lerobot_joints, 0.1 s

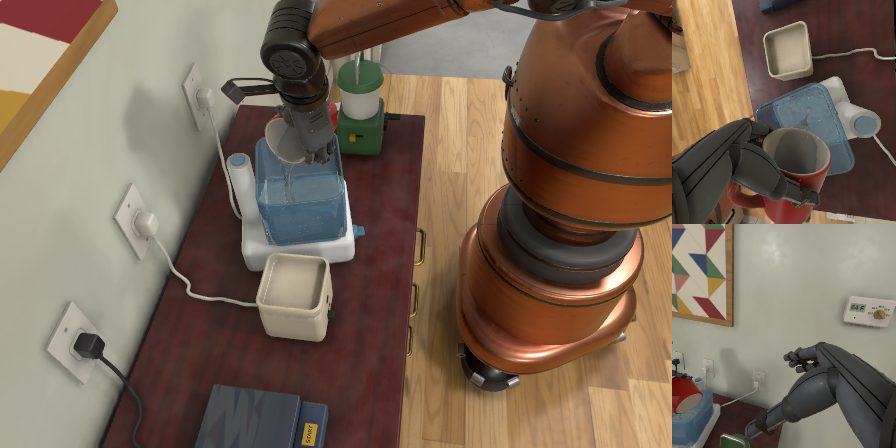R joints 8 -4 12 142 -43 -23 61, 423 -74 468, 29 69 -66, 95 -14 27, 81, tips 13 -10 103, 18 89 104, 3 90 105, -11 90 102. L joints 36 46 31 81 147 -58 -43, 553 285 247, 44 -61 -66, 54 -41 74, 74, tips 14 3 105, 17 -86 105, 3 -81 106, -11 -78 103. Torso joints 222. Camera 370 877 803, 14 -60 -79, -99 -15 -5
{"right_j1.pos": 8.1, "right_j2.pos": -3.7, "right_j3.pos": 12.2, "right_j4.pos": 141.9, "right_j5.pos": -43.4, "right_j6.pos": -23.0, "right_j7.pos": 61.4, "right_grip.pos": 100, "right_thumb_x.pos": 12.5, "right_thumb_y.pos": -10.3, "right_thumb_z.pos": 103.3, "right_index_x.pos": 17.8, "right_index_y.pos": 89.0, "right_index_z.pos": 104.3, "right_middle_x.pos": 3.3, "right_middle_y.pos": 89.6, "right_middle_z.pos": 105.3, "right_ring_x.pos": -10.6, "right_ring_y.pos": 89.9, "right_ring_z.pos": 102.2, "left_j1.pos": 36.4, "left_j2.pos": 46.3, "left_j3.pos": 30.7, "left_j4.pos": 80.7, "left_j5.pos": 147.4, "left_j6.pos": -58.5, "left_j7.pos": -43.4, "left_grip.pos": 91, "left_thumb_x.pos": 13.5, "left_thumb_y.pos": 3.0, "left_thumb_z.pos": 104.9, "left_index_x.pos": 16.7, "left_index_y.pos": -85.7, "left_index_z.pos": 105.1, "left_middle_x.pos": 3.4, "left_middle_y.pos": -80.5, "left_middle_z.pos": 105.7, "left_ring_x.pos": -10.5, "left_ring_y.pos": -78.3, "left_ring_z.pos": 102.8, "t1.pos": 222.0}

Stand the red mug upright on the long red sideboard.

{"right_j1.pos": 8.1, "right_j2.pos": -3.9, "right_j3.pos": 12.2, "right_j4.pos": 142.0, "right_j5.pos": -43.6, "right_j6.pos": -23.0, "right_j7.pos": 61.6, "right_grip.pos": 100, "right_thumb_x.pos": 12.5, "right_thumb_y.pos": -10.3, "right_thumb_z.pos": 103.3, "right_index_x.pos": 17.8, "right_index_y.pos": 89.0, "right_index_z.pos": 104.3, "right_middle_x.pos": 3.3, "right_middle_y.pos": 89.6, "right_middle_z.pos": 105.3, "right_ring_x.pos": -10.6, "right_ring_y.pos": 89.9, "right_ring_z.pos": 102.2, "left_j1.pos": 38.2, "left_j2.pos": 47.1, "left_j3.pos": 33.4, "left_j4.pos": 80.3, "left_j5.pos": 146.1, "left_j6.pos": -59.8, "left_j7.pos": -42.8, "left_grip.pos": 73, "left_thumb_x.pos": 15.4, "left_thumb_y.pos": -37.3, "left_thumb_z.pos": 101.7, "left_index_x.pos": 17.0, "left_index_y.pos": -67.6, "left_index_z.pos": 108.2, "left_middle_x.pos": 3.1, "left_middle_y.pos": -64.8, "left_middle_z.pos": 104.3, "left_ring_x.pos": -10.7, "left_ring_y.pos": -74.6, "left_ring_z.pos": 102.4, "t1.pos": 221.7}
